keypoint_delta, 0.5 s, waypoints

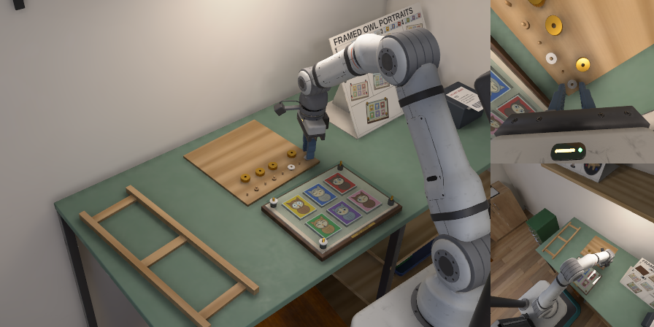R 178 994 1292, 0 100 0, -19 0 98, 26. Base. Camera 1032, 0 63 78, 100 0 0

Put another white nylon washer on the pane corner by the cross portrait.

R500514499500499501499499501 B500500500
